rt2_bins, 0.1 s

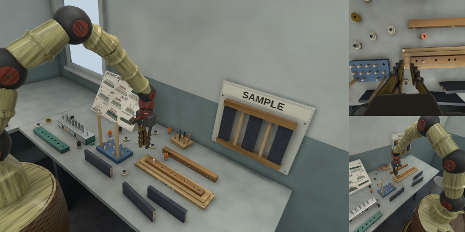R 592 -189 120, 0 0 -100, -20 -98 0, 18. Base. Camera -219 -688 812, 80 35 -48, 44 -89 9

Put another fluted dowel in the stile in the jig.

0 131 147 126 128 128 128 220 128 128 128
